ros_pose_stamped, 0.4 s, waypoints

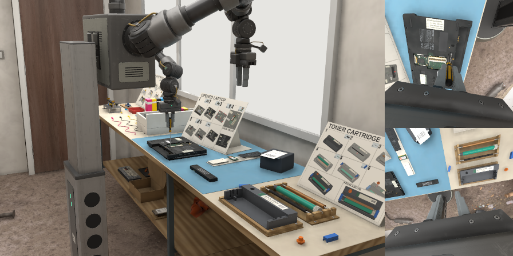R 450 -291 1242, 0 0 -100, -1 -100 0, 30. L 411 284 957, 0 0 -100, -99 16 0, 14. Base. Camera -498 -1609 1457, 47 85 -24, 88 -48 0
right_pose: {position: {x: 0.4496, y: -0.2905, z: 1.2415}, orientation: {x: 1.000, y: -0.003, z: 0.000, w: 0.000}}
right_gripper: {position: 0.0299}
left_pose: {position: {x: 0.4107, y: 0.2840, z: 0.9568}, orientation: {x: -0.649, y: 0.761, z: -0.001, w: 0.002}}
left_gripper: {position: 0.0136}
base: {forward: 0.0000, left: 0.0000, turn_left: 0.000}

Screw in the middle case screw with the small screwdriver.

right_pose: {position: {x: 0.4495, y: -0.2912, z: 1.2414}, orientation: {x: 1.000, y: -0.003, z: 0.001, w: 0.000}}
left_pose: {position: {x: 0.4091, y: 0.2830, z: 0.9567}, orientation: {x: -0.926, y: 0.377, z: 0.000, w: 0.002}}
left_gripper: {position: 0.0000}
base: {forward: 0.0000, left: 0.0000, turn_left: -0.001}
